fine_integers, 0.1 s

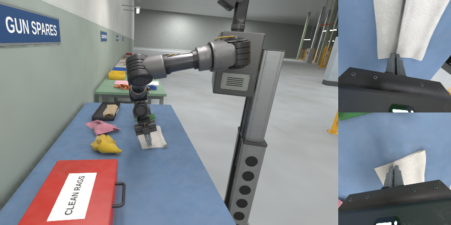R 526 -121 824, -24 -9 -97, -91 -32 26, 2. L 427 129 824, -24 -8 -97, -91 -32 26, 2. Base. Camera 179 1122 1351, 15 -94 -32, -98 -18 7
52599,-12089,82384,23836,-16859,-2191,241,42734,12872,82386,23872,-16884,-2263,241,0,0,0

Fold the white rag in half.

52619,-12075,82371,23827,-16852,-2185,1441,42746,12885,82364,23939,-16775,-2253,1441,2,0,-1
